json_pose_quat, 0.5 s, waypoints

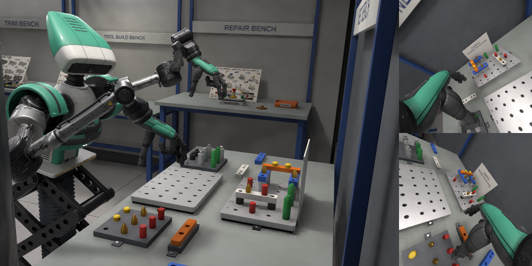R 552 -283 169, -1 0 -100, 79 61 0, 96, tips 15 -10 124, 23 100 125, 6 104 125, -10 40 66, -21 39 60. L 566 88 309, 0 0 -100, -100 0 0, 96, tips 15 10 124, 24 -101 125, 6 -104 125, -10 -40 66, -21 -39 60. Base. Camera 953 -1227 504, -29 93 -24, 95 30 4
{"right": {"position": [0.552, -0.283, 0.169], "rotation": [0.004, -0.443, -0.896, 0.000], "gripper": 0.096, "thumb": [0.015, -0.010, 0.124], "index": [0.023, 0.100, 0.125], "middle": [0.006, 0.104, 0.125], "ring": [-0.010, 0.040, 0.066], "little": [-0.021, 0.039, 0.060]}, "left": {"position": [0.566, 0.088, 0.309], "rotation": [0.001, 0.707, -0.707, 0.000], "gripper": 0.096, "thumb": [0.015, 0.010, 0.124], "index": [0.024, -0.101, 0.125], "middle": [0.006, -0.104, 0.125], "ring": [-0.010, -0.040, 0.066], "little": [-0.021, -0.039, 0.060]}, "base": [0.000, 0.000, 0.000]}

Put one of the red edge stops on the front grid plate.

{"right": {"position": [0.552, -0.288, 0.126], "rotation": [0.007, -0.443, -0.896, 0.003], "gripper": 0.052, "thumb": [0.015, 0.015, 0.124], "index": [0.024, 0.076, 0.126], "middle": [0.006, 0.080, 0.125], "little": [-0.021, 0.038, 0.060]}, "left": {"position": [0.554, 0.145, 0.266], "rotation": [-0.001, 0.640, -0.768, -0.001], "gripper": 0.051, "thumb": [0.015, -0.015, 0.124], "index": [0.024, -0.077, 0.126], "middle": [0.006, -0.080, 0.125], "little": [-0.021, -0.038, 0.060]}}
